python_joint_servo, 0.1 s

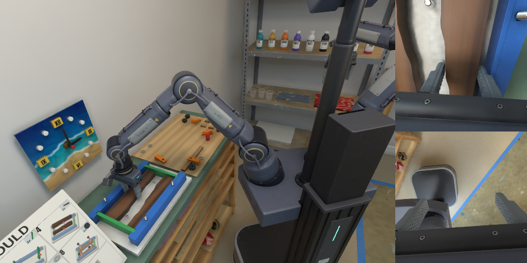R joints -19 -11 -16 100 -23 91 3, 312 -316 1136, 0 0 -100, 0 -100 0, 110. L joints 72 23 -23 82 11 57 45, 74 686 904, 0 0 -100, 62 78 0, 52. Torso joints 495. Base. Camera -591 507 1591, 82 -12 -56, -20 -98 -7
right.servo_j([-0.333, -0.188, -0.276, 1.747, -0.400, 1.597, 0.055])
right.gripper.move(0.110)
left.servo_j([1.248, 0.397, -0.408, 1.429, 0.198, 1.000, 0.789])
left.gripper.move(0.052)
torso.move(0.495)
base.move(0.000, 0.000, 0.000)

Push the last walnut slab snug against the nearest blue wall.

left.servo_j([1.242, 0.377, -0.413, 1.424, 0.189, 1.024, 0.794])
left.gripper.move(0.063)
